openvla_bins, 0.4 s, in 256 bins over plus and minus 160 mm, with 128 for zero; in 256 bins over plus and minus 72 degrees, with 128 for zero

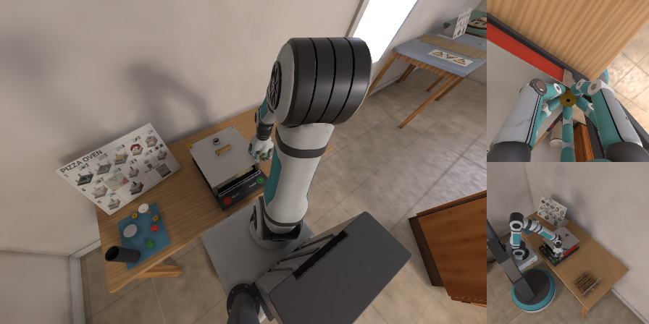R 84 -30 823, 0 56 83, 23 81 -54, 26, tips 0 -21 146, 20 -7 145, 13 17 146, -13 17 146, -20 -7 146. Base. Camera 845, 0 -56 -83

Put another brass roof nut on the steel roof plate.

128 128 128 128 100 87 45 128 128 128 128 128 128 128 128 128 128 128 128 128 128 128 128 128 128
